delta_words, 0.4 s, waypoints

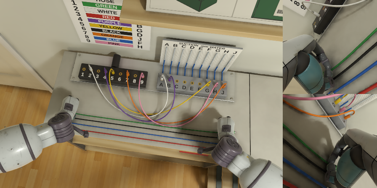R 378 1091 214, 38 93 -3, 14 -2 99, 0, tips 25 49 134, 28 66 135, 9 54 80. L -349 1091 315, -38 92 6, -14 1 -99, 0, tips 23 -49 133, 28 -65 135, 8 -56 79. Base. Camera 1094, -1 94 35, 100 1 0

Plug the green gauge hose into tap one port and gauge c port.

R left 1 up 15 tipaway 0t502518489i504483490m500502499 L right 1 up 14 away 1 tipaway 0t503482490i503517490m500499500
